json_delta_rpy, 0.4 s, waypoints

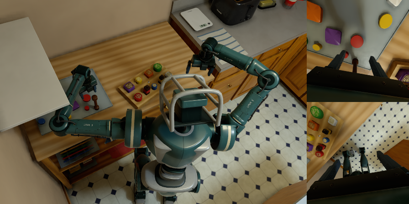R 386 -123 291, 1 0 -100, 0 -100 0, 110. L 342 482 91, 1 -1 -100, 63 -77 1, 72. Base. Camera -431 215 1299, 52 -8 -85, 0 -100 10

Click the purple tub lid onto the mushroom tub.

{"right": {"position": {"x": 0.3, "y": 0.2, "z": -0.1}}, "left": {"position": {"x": -41.0, "y": 85.7, "z": -19.7}, "rotation": {"roll": 0.4, "pitch": -0.1, "yaw": -0.9}}, "base": {"forward": 0.0, "left": 0.1, "turn_left": 0.0}}
